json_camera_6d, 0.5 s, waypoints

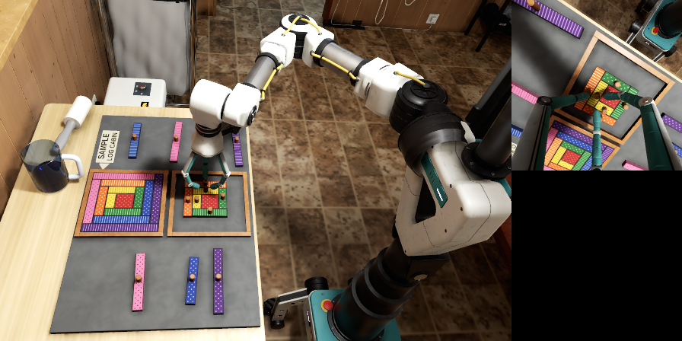R -138 31 1114, -13 63 76, 8 77 -63, 34, tips 0 -24 200, 20 12 199, -20 12 200. Base. Camera 953, 11 -63 -77
{"arm": {"position": [-0.138, 0.031, 1.114], "rotation": [0.989, 0.022, 0.149, 0.078, 0.773, -0.629], "gripper": 0.034, "thumb": [0.000, -0.024, 0.200], "index": [0.020, 0.012, 0.199], "middle": [-0.020, 0.012, 0.200]}, "base": [0.000, 0.000, 0.000]}

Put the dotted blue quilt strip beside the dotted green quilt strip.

{"arm": {"position": [-0.145, 0.185, 0.981], "rotation": [0.941, -0.176, 0.288, 0.317, 0.756, -0.573], "gripper": 0.034, "thumb": [0.000, -0.024, 0.199], "index": [0.020, 0.012, 0.199], "middle": [-0.020, 0.012, 0.199]}, "base": [0.000, 0.000, 0.000]}
